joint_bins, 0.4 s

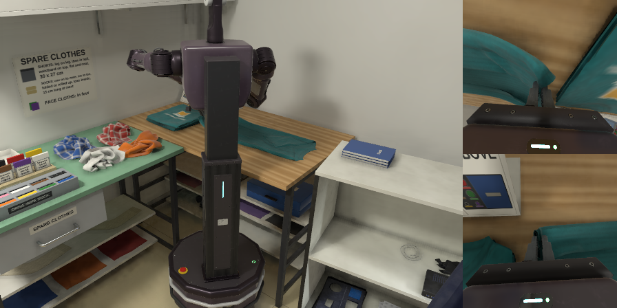R joints 37 7 -41 66 8 -91 72, 634 -148 872, 27 -39 -88, -75 -66 7, 9. L joints 83 25 -113 93 -36 -12 105, 516 -15 872, 27 -39 -88, 74 66 -7, 6. Torso joints 789. Base. Camera -1607 271 1661, 88 -19 -43, -20 -98 2

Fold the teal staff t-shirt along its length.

132 131 135 152 128 113 124 14 149 133 137 145 104 123 140 17 129 128 128 128
